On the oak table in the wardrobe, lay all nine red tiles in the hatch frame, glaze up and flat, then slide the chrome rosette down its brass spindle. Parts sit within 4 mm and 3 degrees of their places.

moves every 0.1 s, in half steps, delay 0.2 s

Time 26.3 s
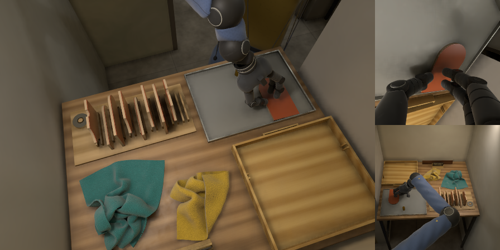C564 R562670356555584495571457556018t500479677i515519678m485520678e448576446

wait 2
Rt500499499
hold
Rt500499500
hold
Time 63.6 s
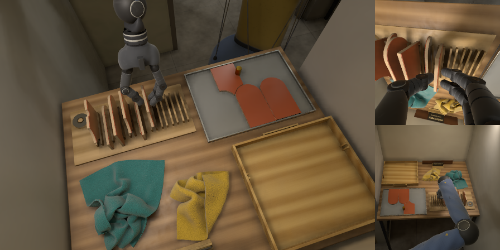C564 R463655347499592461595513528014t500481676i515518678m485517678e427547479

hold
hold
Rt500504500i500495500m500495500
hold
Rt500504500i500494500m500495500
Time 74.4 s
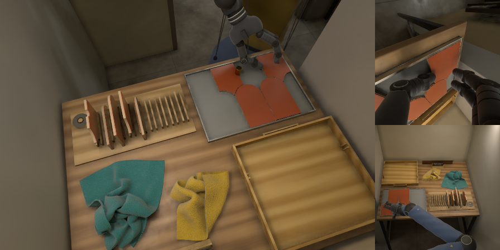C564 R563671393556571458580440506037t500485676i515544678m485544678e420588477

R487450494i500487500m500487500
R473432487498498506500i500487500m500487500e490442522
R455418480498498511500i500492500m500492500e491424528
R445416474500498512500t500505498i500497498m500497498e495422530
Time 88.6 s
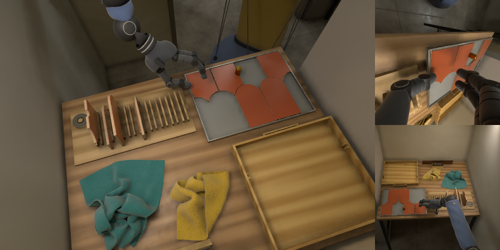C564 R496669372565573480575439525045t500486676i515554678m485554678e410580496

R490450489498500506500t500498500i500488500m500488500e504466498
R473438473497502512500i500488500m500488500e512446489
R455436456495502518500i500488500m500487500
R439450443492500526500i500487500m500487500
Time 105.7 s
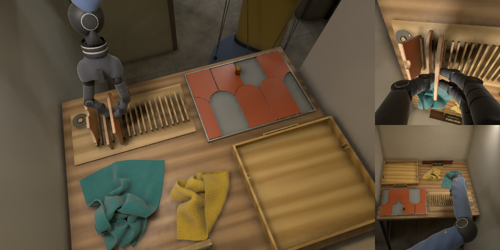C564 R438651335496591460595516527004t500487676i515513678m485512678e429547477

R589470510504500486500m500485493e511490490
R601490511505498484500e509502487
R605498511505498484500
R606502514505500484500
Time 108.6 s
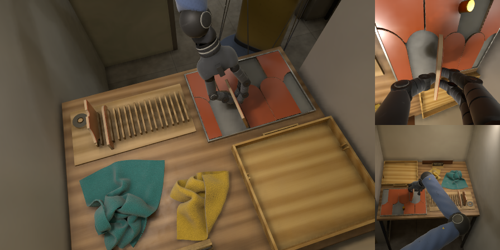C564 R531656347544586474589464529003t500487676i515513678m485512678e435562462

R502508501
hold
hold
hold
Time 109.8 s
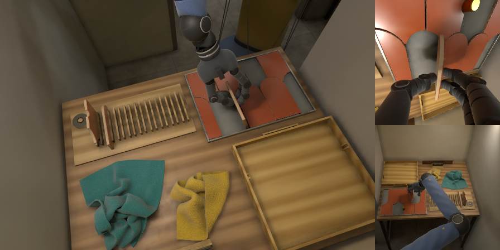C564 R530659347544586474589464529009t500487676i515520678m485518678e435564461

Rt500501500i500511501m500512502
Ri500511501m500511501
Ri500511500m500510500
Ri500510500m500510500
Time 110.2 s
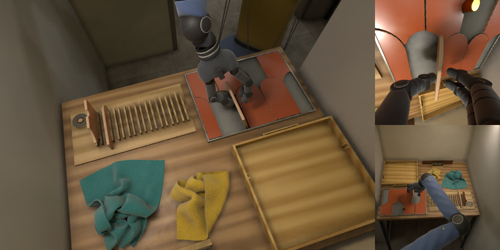C564 R531659347544586474589464529023t500486676i515532679m485531679e435564461

Ri500510499m500510499
Ri500510499m500510499
R500498500501500498500i500509499m500510499
R495500497502500494500m500508499
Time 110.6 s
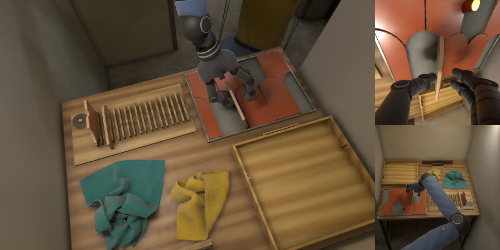C564 R531659347544586474589464529035t500487676i515544680m485543679e435564461

R488504497502500489500
R480508494504500486500i500501500
R476510494504500486500m500501500
R476516494504500486500e483532511
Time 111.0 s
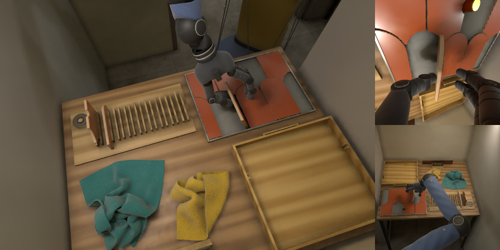C564 R529660346547584475587460528044t500487676i515553679m485553678e433567463

R474520492503500485500e487534508
R477520492503500485500
R480522494504500486500
R486520496504500486500
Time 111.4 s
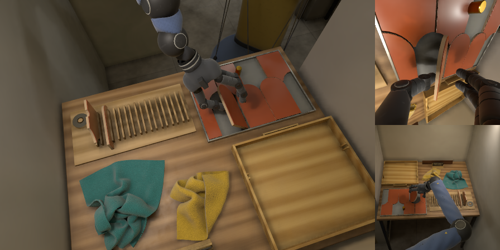C564 R523663345556580478582450527045t500487676i515553679m485554678e430573465

R486516496503500488500
R468510491503500492500
R454504487
R466502490
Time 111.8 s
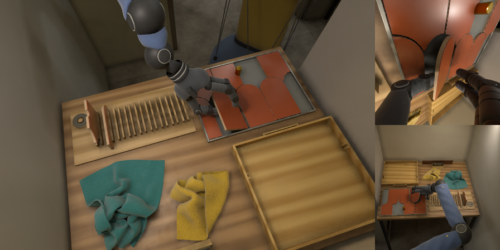C564 R519668343564574480576440525045t500486676i515553679m485554678e428581466

R488500497
R508498503i500501500
R516496505
R518498505
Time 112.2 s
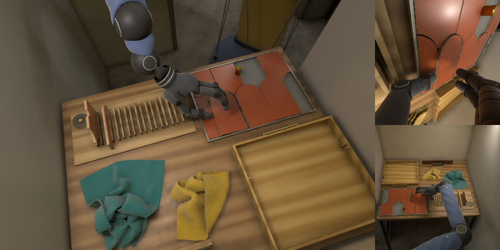C564 R512669341566573481575439525044t500487676i515553679m485554678e428582466

R517498504i500501499
R516498505
R514498504
R509498504
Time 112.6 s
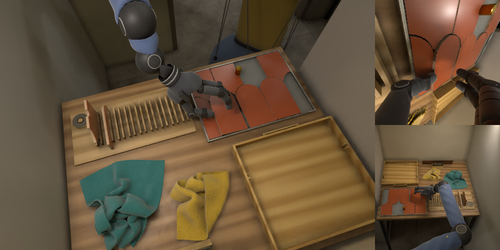C564 R515669342565573481575439525045t500487676i515554679m485554678e428582466

hold
hold
R500498500
hold
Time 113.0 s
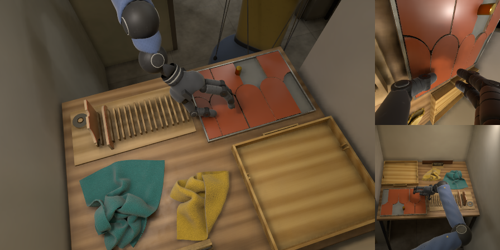C564 R517669343565573481575439525045t500487676i515554678m485554678e428583466

R500496500
hold
hold
hold
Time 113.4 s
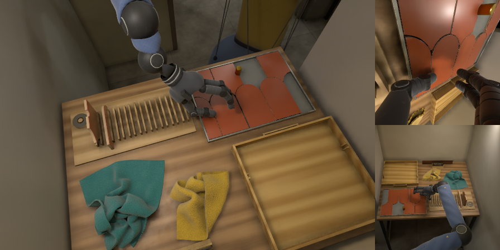C564 R516669343565573481575439525045t500487676i515554678m485554678e428582466

R498490499t500493501i500491500m500492500
R494480498i500488500m500488500
R491464499499500502500i500488500m500488500
R487450498498500503500i500488500m500488500
R472428496497500508500i500488500m500488500e503446507
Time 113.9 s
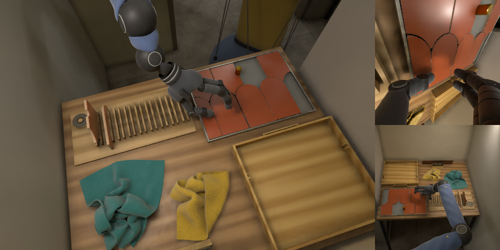C564 R515666342565573480575439525042t500481677i515546678m485546678e428581466

R457414493497500512500i500488500m500488500e507426507
R440420489496500517500i500488500m500488500
R423436486494500520500i500488500m500488500
R410458484494502524500i500488500m500488500
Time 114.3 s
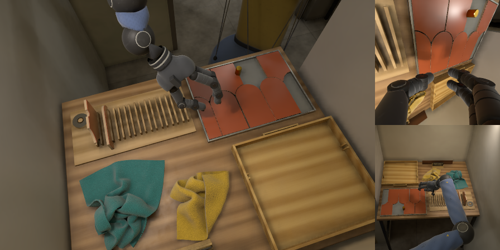C564 R507651341560577478579445526029t500480677i515532678m485532678e428570469

R404476485492502526500t500505498i500498499m500498499
R403488484492500526500t500500499i500498500m500497500
R401492483494500527500t500503498i500498499m500497499e516460498
R401494483493502529500t500507497i500492498m500492498e517460497
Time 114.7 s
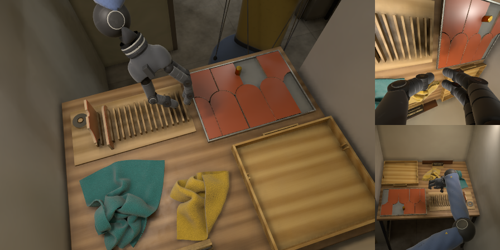C564 R486643338546585473588461528017t500482676i515521678m485522678e429557472

R401496483493502529500t500513495i500489496m500489496e514466500
R400496485491502528500t500496502i500500501m500500501
R400496485491502528500i500503502
R400498485493502529500
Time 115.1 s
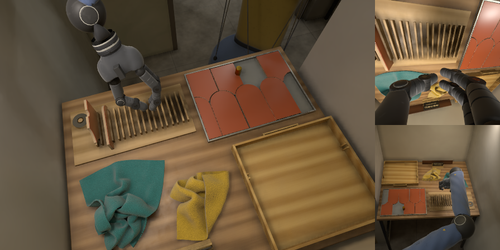C564 R463643334529590469593480529000t500491672i515513675m485513675e432548472

R401500483493502529500
R406504484491502528500
R409508486492502526500e508498491
R422512487495502523500
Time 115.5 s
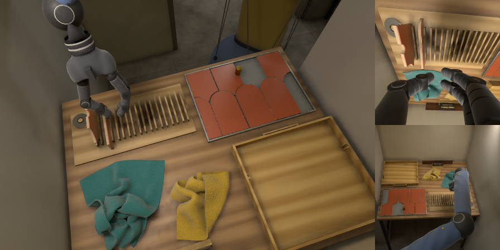C564 R440643330511592463596500529015t500481676i515517677m485518678e433545472

R438514488495502518500
R459512493496502514500
R475508498498500511500
R490502501498500506500
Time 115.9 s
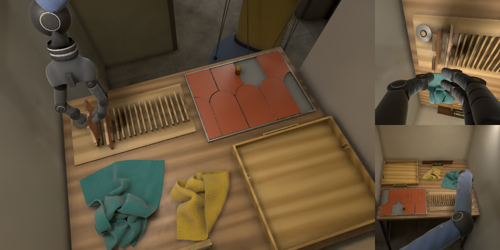C564 R424646327497592460595515528015t500481677i515518678m485518678e434544471

R500498500
hold
hold
hold
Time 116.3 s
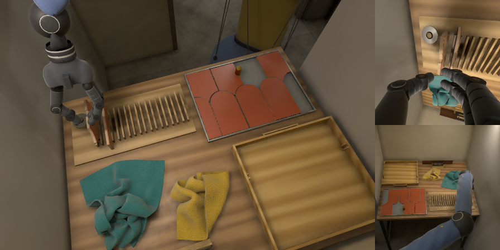C564 R421646327494591459594518528015t500481677i515518678m485518678e434545471

R503512502
R503524502
R503528499
R503522499
R504522501
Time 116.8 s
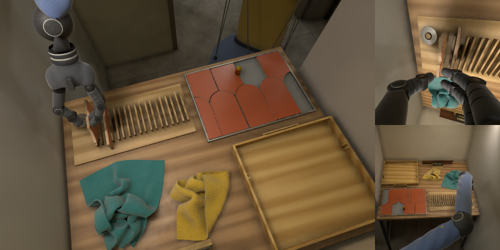C564 R421650327494591459594518528015t500481677i515518678m485518678e434546471

R503522502
R502518501
R502512501
R503506502
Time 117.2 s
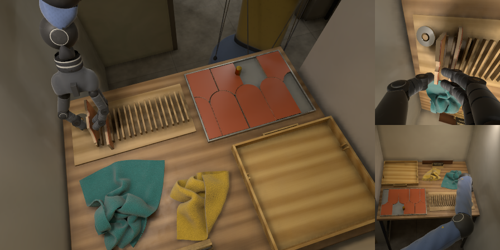C564 R422655327494591459594518528015t500481677i515518678m485518678e433550470

R503500502
hold
hold
Rt500504500i500497501m500496500
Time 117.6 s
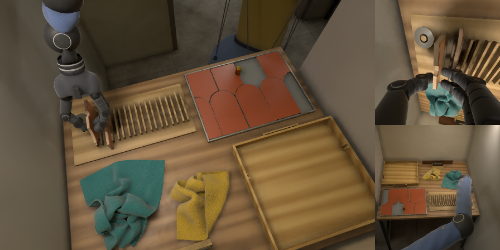C564 R421658327494591459594519528015t500481677i515518678m485518678e432551470

Rt500505500i500496501m500495500
Rt500505500i500496500m500495500
Rt500505500i500494500m500495500
Rt500499500i500499500m500495500
Rt500505498i500496498m500497498
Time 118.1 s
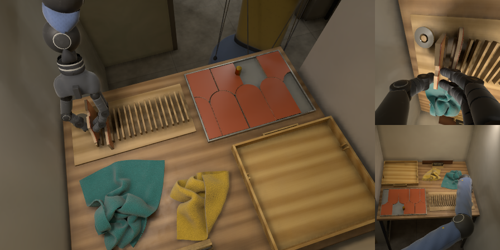C564 R421658327494591459594518528008t500484677i515515679m485514678e432551470

Rt500514494i500489495m500491496
Rt500523489i500484493m500486493
Rt500523488i500482492m500484492
Ri500481492m500483492
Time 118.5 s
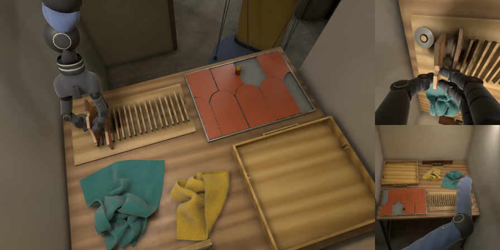C564 R421658327494591459594518528005t500485677i515514678m485512678e432551470

hold
hold
R502492501
R502476501
R504456501500500500500e509482497
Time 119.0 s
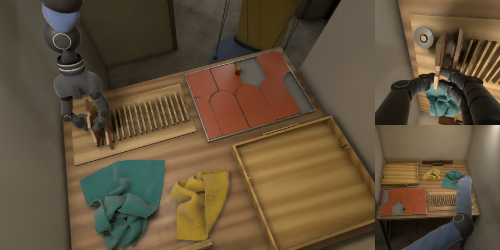C564 R422658327495591459594518528004t500487676i515514678m485512678e432551470

R514432504e512468500
R528422511501500498500e510464507
R558444524502500494500e502472516
R587474535504500491500
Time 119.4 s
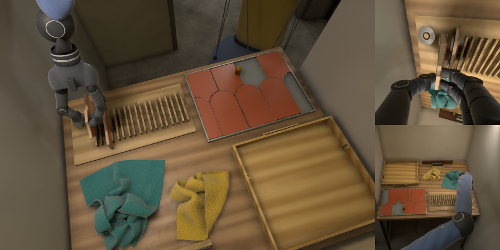C564 R423647327495591459594518528003t500488676i515514678m485512678e433546471

R598492540505500489500
R602496541505500489500
R603500543505500489500e491498513
R604500542503500488500e492502509
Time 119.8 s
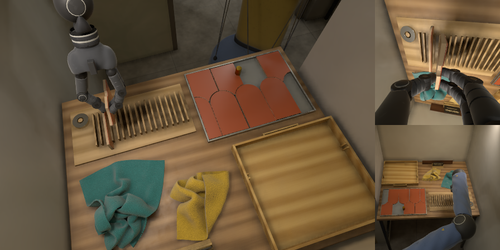C564 R441642335501592461595511528003t500488675i515514678m485512678e432540477

R604500542504498486500e492504509
R602500541504498486500
R602500541505500489500
R604500542505500489500
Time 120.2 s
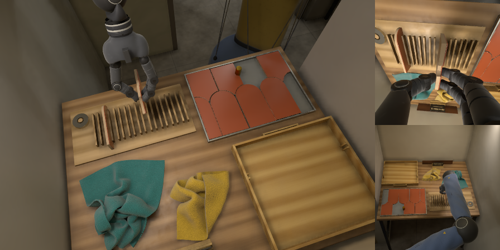C564 R463643344509592463596502528003t500488675i515514678m485512678e430539481

R604500542504498486500e496510499
R601500542504498486500t500520490i500480491m500482492e497510498
R602500541503500488500e499512494
R602502541505500489500e498514492
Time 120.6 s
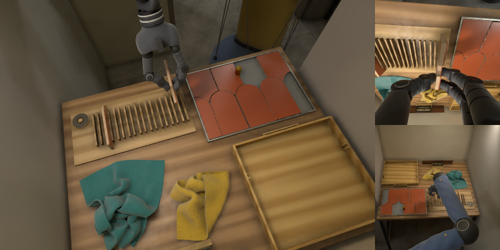C564 R485644353517592465596493528003t500488675i515514678m485512678e429540482

R602502541506498487500e499516490
R602500541504498486500e500514488
R603500543503498488500e502516487
R601498542503500488500e503516485
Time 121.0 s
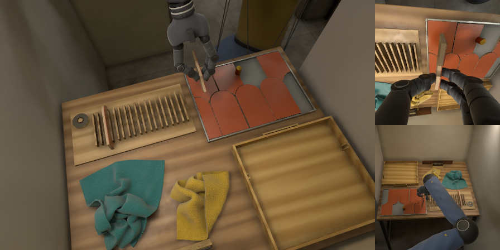C564 R507645362524591467595485528003t500488675i515514678m485512678e429541481

R601500542503500488500e505520482
R601500542505498489500e507518478
R600504541505498489500e509520475
R595508538503500488500e509522475
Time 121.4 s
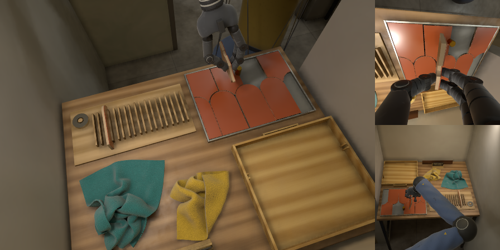C564 R530645371532590469593476527003t500488675i515514678m485512678e430543478

R584518533502500489500e508528474
R570528529504498491500e505534474
R554532523503498492500e505534477
R540528516
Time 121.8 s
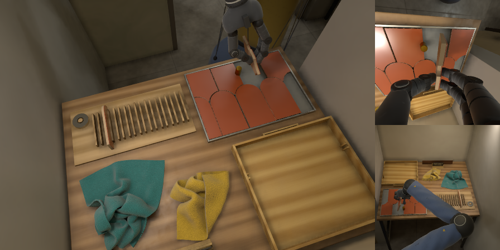C564 R549649379538588471591469527003t500488675i515514678m485512678e433547472

R526520512502500497500
R516510508
R509504504
hold
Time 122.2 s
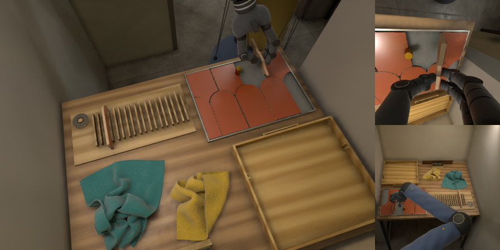C564 R556654382541587472590466527003t500488675i515514678m485512678e434552467

hold
Rt500519491
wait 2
R504500501501496498500
R506506499501494498500
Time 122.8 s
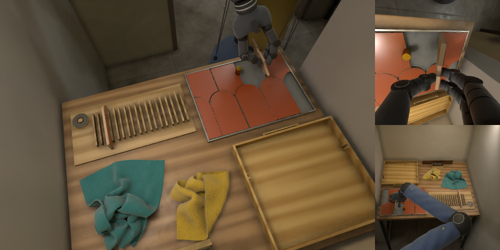C564 R557655383542587473590465527003t500488676i515513678m485512678e434553466

R504508498501494498500
R504508498501494498500
R504508498
R504510501
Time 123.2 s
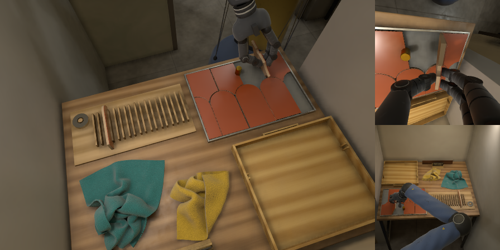C564 R557657382544586475588464530003t500488676i515513678m485512678e434555466

R504510501
R502510501
hold
hold
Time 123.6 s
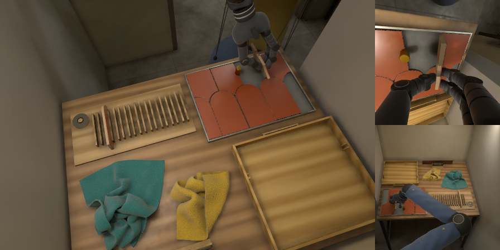C564 R558660382544586475588464531003t500488676i515513678m485512678e434557465

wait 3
Rt500501500i500508499m500507499
Rt500501500i500510501m500509500
Rt500500499i500510500m500508499
Rt500499500i500512501m500510500
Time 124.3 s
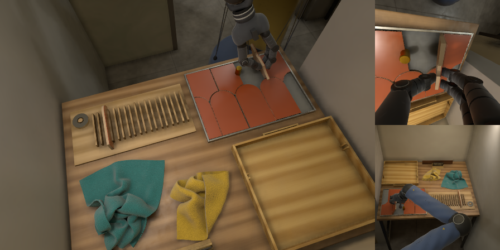C564 R558660382544586475588464531004t500488676i515515678m485514678e434557465

R504500501t500499500i500512501m500512501
Ri500513501m500514502
Ri500513501m500514502
R502498501t500501500i500513500m500513501
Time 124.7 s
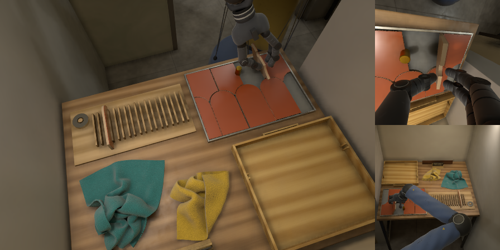C564 R558660382544586475588464531018t500487675i515529679m485526678e434557465

Ri500513500m500512500
Ri500512499m500512499
Ri500509499m500511499
Rm500508499
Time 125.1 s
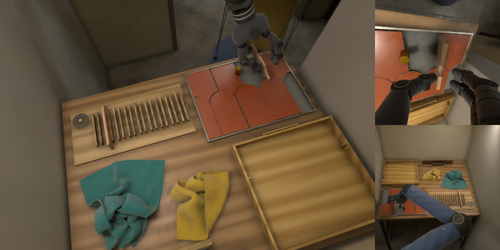C564 R558660382544586475588464531034t500487676i515545680m485542679e434558465

hold
R496500499501500496500
R488502497502500489500
R480506494504500486500
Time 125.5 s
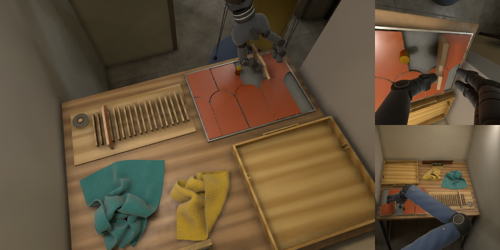C564 R558660382544586476588464531043t500488676i515553679m485553678e434558465

R478510493504500486500
R478516493504500486500e472536525
R476518494504500486500
R480518494504500486500
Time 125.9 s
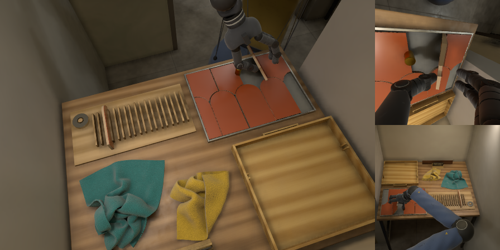C564 R554662381552583478584455530044t500488676i515553679m485554678e428564469

R482518495503500488500
R486518496503500488500
R484516495503500488500
R464510489501500491500
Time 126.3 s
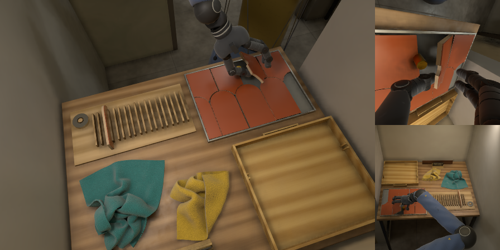C564 R549666380560578480579446528044t500487676i515553679m485554678e423572474

R445504486
R457500489
hold
R509500501i500501500
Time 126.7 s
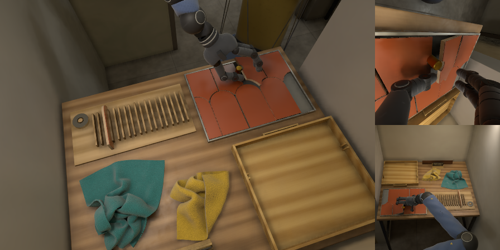C564 R541669377565574481576441528044t500488676i515553679m485554678e420577479

R517498504
R517498504m500501500
R514498504i500501499
R514498504e502494497
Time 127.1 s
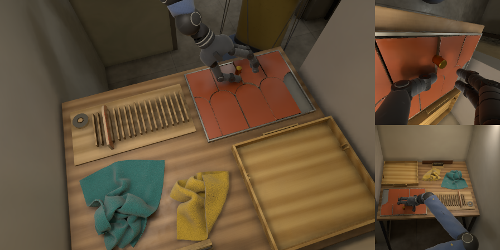C564 R540669377565574481576441528044t500488676i515554679m485554678e419578479

R512498503e502496497
R508496503
hold
R500498500
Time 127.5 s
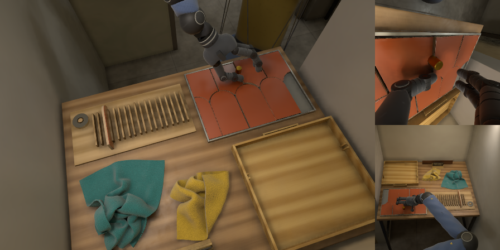C564 R543669378565574481576441528044t500488676i515555678m485554678e420577478

R498498499
hold
R502498501
hold
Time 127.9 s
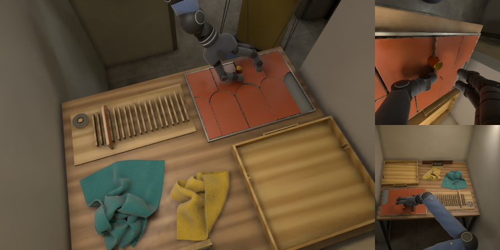C564 R542669378565574481576441528045t500488676i515555678m485554678e420577478

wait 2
R499476502t500491501i500491500m500492500
R494452506502496501500i500488500m500488500
R491440521502486501500i500488500m500488500
R496444536501476503500i500488500m500488500
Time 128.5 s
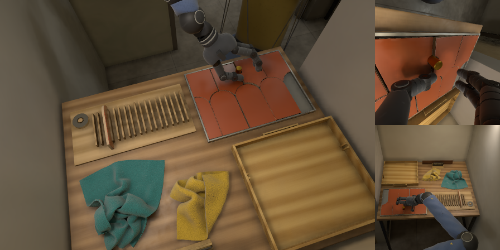C564 R542667378565574481576441528045t500486676i515553678m485553678e420576479

R495464544501468503500i500488500m500488500e504460505
R494492549502466501500i500488500m500488500e508468498
R496518543502472501500i500488500m500488500
R497534534502478501500i500488500m500488500
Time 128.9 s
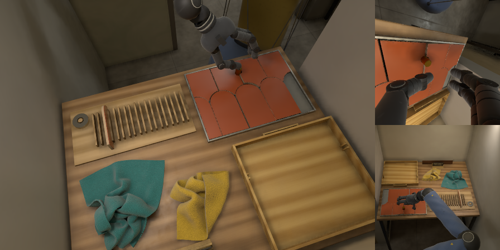C564 R540657385566575492571442539036t500479677i515537678m485538678e420567481

R499532521502486501500t500501500i500497500m500497500
R501524510502492501500t500506498i500498499m500497499
R502512504t500501500i500497500m500496500
Rt500499500i500496500m500495500
